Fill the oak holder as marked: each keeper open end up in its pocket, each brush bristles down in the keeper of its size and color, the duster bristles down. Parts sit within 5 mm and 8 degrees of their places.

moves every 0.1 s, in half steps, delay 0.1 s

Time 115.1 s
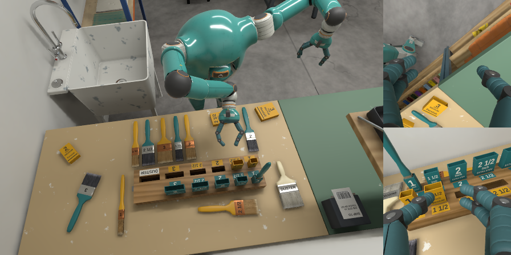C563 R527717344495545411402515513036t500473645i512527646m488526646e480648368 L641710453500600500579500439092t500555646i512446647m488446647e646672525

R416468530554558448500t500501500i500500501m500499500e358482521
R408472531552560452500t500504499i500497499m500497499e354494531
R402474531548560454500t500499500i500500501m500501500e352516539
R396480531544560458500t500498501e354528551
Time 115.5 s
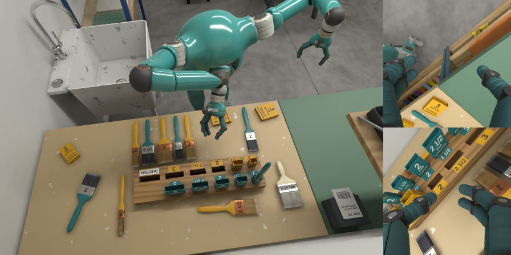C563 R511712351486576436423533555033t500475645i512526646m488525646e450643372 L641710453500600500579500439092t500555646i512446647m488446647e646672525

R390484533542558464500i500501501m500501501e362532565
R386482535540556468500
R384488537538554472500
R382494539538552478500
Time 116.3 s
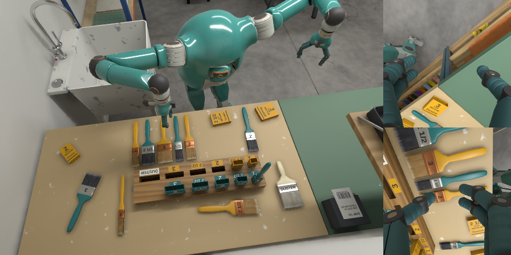C563 R460707370499600500509500600035t500473646i512526647m488525647e400662406 L641710453500600500579500439092t500555645i512446647m488446647e646672525

R426514538502510500500e466546576
R454512526496498500500e480526560
R476508514496496502500
hold
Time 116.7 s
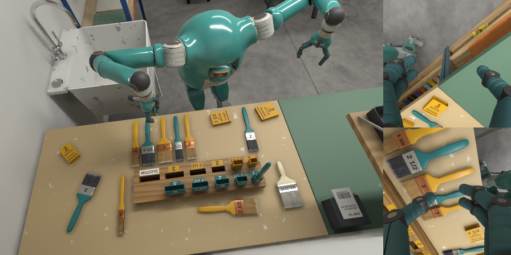C563 R446710377501600500515499599035t500473646i512526647m488525647e392672423 L641710453500600500579500439092t500555646i512446647m488446647e646672525

hold
hold
hold
B503496500
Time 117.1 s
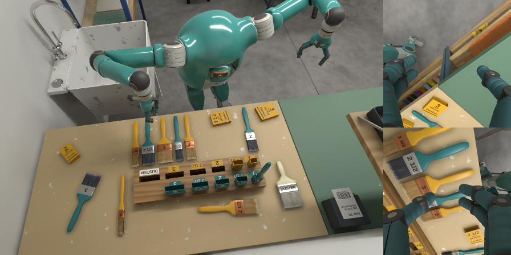C563 R446710377500600500514500599035t500473646i512526647m488525647e392672424 L641710453500600500579500439092t500555646i512446647m488446647e646672525

B507490500
B511484500
B515478500
B519473500
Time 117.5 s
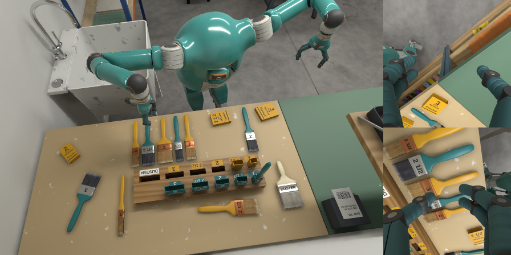C563 R443710373500600500514500599035t500473646i512526647m488525647e389672420 L639710450500600500579500439092t500555646i512446647m488446647e644672522

B521469500
B523467500
B523466499
B523467499
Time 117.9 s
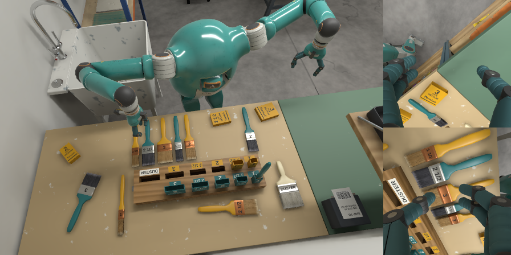C563 R433710358500600500514500599035t500473646i512526647m488525647e380672407 L629710434500600500579500439092t500555646i512446647m488446647e635672508

B522468500
B519471500
B516476500
B513482500
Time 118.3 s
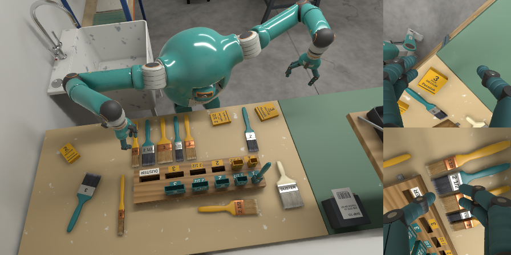C563 R423710344500600500515500599035t500473646i512526647m488525647e371672393 L619710420500600500579500439092t500555646i512446647m488446647e625672494

B509488500
B504494500
hold
hold
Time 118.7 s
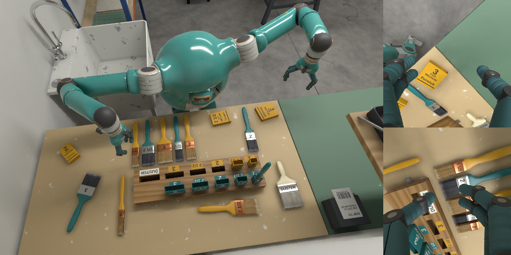C563 R420710340500600500515500599035t500473646i512526647m488525647e367672387 L616710416500600500579500439092t500555646i512446647m488446647e621672488

hold
hold
hold
hold
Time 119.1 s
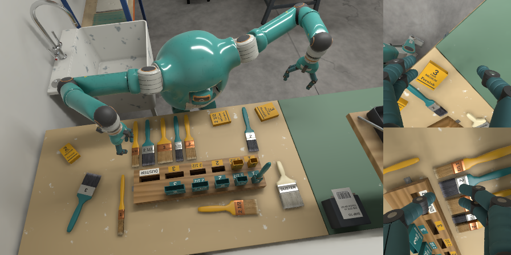C563 R421710340500600500515500599035t500473646i512526647m488525647e367672388 L616710416500600500579500439092t500555646i512446647m488446647e622672489

hold
R488504486500492500500
R474510468500482500500
R458514450502468500500
R444518438502454500500
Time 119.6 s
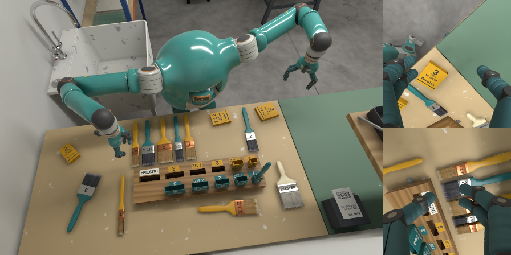C563 R418711337500600500508500600035t500473646i512526647m488525647e367672388 L616710416500600500579500439092t500555646i512446647m488446647e621672488

R434520430502444500500e504500484
R428520426502440500500e506496478
R424518424502442500500e508492474
R420520424502444498500e510490470
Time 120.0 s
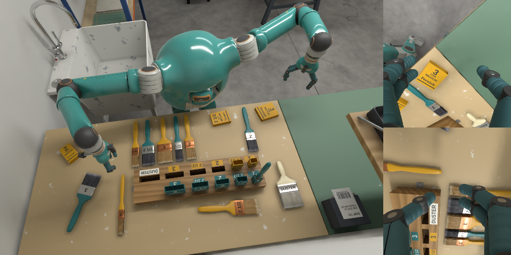C563 R404715322501600502470498595035t500473646i512526647m488525647e368671384 L616710416500600500579500439092t500555646i512446647m488446647e621672488

R420520424500444498500
R418520426500444500500
R420520428500444500500
R420522430502444498500
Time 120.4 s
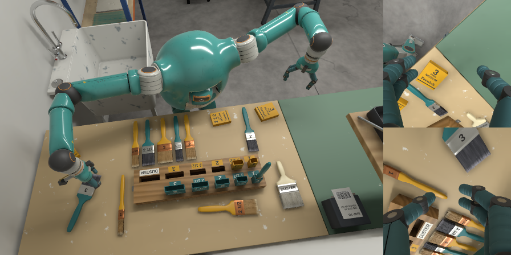C563 R389719308501600503438498578035t500473646i512526647m488525647e371668376 L616710416500600500579500439092t500555646i512446647m488446647e621672488

R422526434502444498500
R426530438500444498500
R434536446500452498500
R442544454500462498500
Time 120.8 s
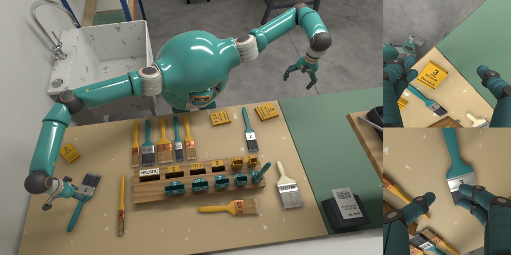C563 R370725291501600505409499542035t500473646i512526647m488525647e378664363 L616710416500600500579500439092t500555646i512446647m488446647e621672488

R460548468498476500500e536510448
R478546482
R492526494498496500500
hold
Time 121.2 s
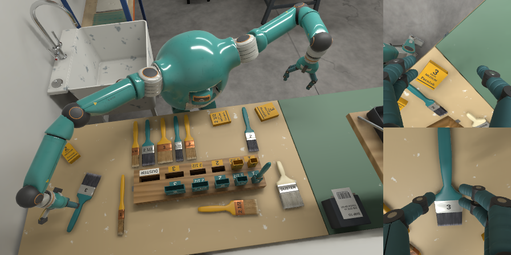C563 R361734284501600505403500524035t500473646i512526647m488525647e386666351 L616710416500600500579500439092t500555646i512446647m488446647e621672489

hold
hold
hold
R500512496
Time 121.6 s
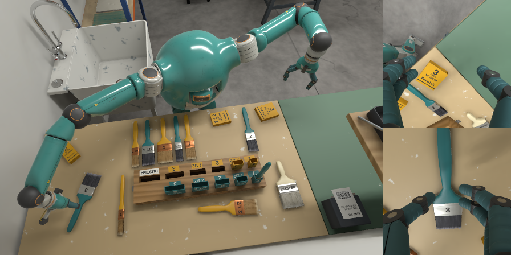C563 R360736284501600505403500523035t500473646i512526647m488525647e386667351 L616710416500600500579500439092t500555645i512446647m488446647e621672489

R500524494
R502538492
R500546494500502500500
R500546496
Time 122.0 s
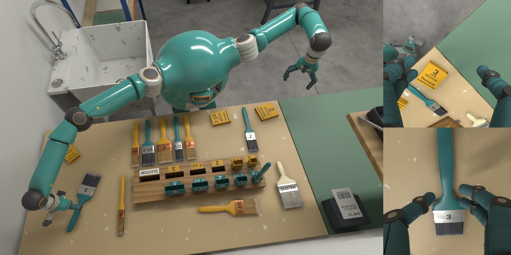C563 R361740283501600505403500523035t500473646i512526647m488525647e387669349 L616710416500600500579500439092t500555646i512446647m488446647e621672489

R500540498t500501500i500499500m500499500
R500530500t500504499i500496499m500497499
R500520500t500503500i500497500m500497500
R500510500t500505499i500496499m500496499
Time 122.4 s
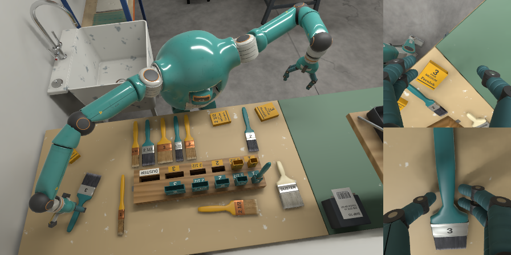C563 R361750283501600505403500524031t500475645i512524647m488524646e388672346 L616710416500600500579500439092t500555646i512446647m488446647e621672489

Rt500499500i500499500m500501500
Rt500499500m500500501
Rt500503500i500496500m500497500
Rm500495500
Rt500504500i500495500m500495500
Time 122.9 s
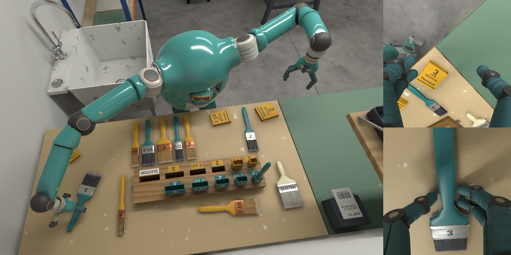C563 R360750283501600505403500524028t500477645i512522646m488522647e388673346 L616710416500600500579500439092t500555646i512446647m488446647e621672489

Rt500504500i500495500m500495500
Rt500504500i500495500m500495500
Rt500499500i500501500m500498500
Rt500508497i500494498m500494498
Rt500517493i500487495m500487495
Rt500523489i500482493m500482492
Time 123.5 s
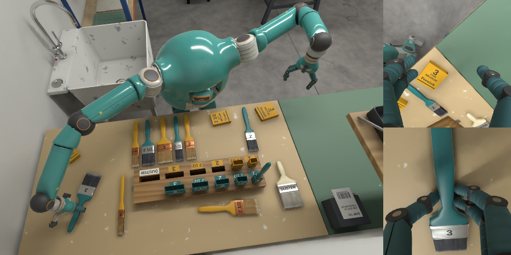C563 R361750283501600505403500524019t500481645i512518646m488516647e388673346 L616710416500600500579500439092t500555646i512446647m488446647e621672489

hold
Ri500482493
hold
hold
R500488500
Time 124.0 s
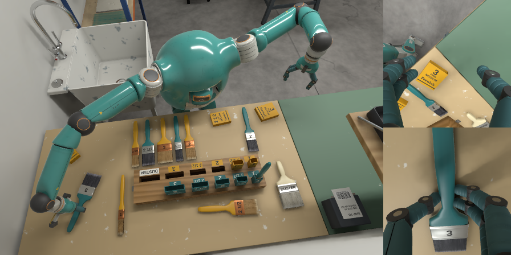C563 R361750283501600505403500524017t500483644i512518646m488516646e388673346 L616710416500600500579500439092t500555646i512446647m488446647e621672489

R502474500
R504458504
R506448510
R508444514
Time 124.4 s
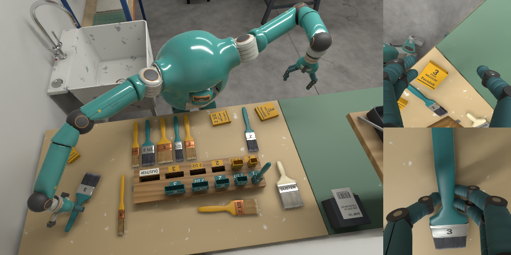C563 R361745283501600505403500524017t500483644i512517646m488516646e387670348 L616710416500600500579500439092t500555646i512446647m488446647e621672488

R512450516
R512460512
R508472510
R504486506
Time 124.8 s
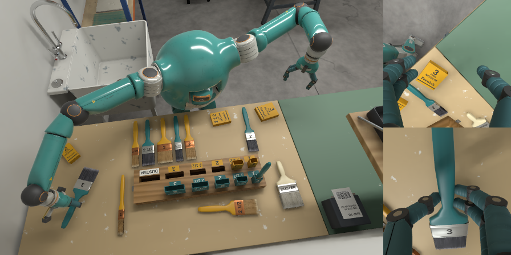C563 R363735286501600504403500524017t500483644i512517646m488516646e383666354 L616710416500600500579500439092t500555646i512446647m488446647e621672489

hold
hold
hold
hold
